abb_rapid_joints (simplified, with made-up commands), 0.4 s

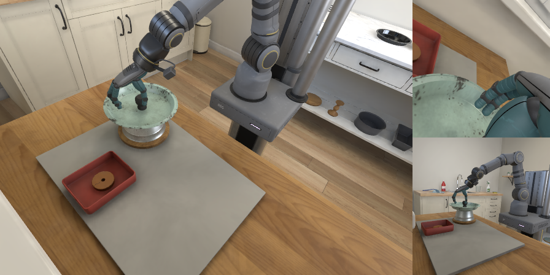R joints 22 9 6 111 -26 26 37, 501 -148 144, 0 0 -100, 83 -55 0, 52, tips 15 3 104, 17 68 106, 3 68 105. Torso joints 507. Base. Camera 787 278 555, -59 -35 -73, -61 78 12
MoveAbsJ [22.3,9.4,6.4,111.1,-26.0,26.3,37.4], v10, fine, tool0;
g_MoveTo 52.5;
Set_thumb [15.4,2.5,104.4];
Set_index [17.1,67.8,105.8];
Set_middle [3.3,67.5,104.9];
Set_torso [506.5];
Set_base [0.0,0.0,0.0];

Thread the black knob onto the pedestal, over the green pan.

MoveAbsJ [26.7,9.7,6.5,110.8,-21.3,24.9,29.7], v60, fine, tool0;
g_MoveTo 41.7;
Set_thumb [14.4,12.9,104.3];
Set_index [17.2,67.8,105.8];
Set_middle [3.3,68.0,105.8];
Set_base [0.2,0.0,0.0];
